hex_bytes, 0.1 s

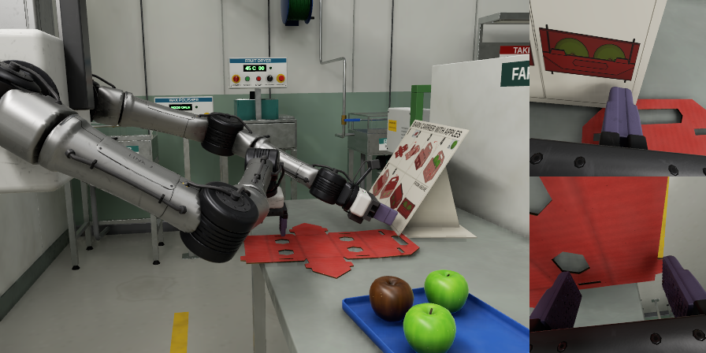R -12 325 1070, -2 96 27, -100 0 -10, 88. L 308 310 1109, 89 45 -6, -7 0 -100, 0. Base. Camera 1209, 0 18 98, 100 2 0

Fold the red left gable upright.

80680280D8008008000EA80483E8317EA80080BFFF800800800
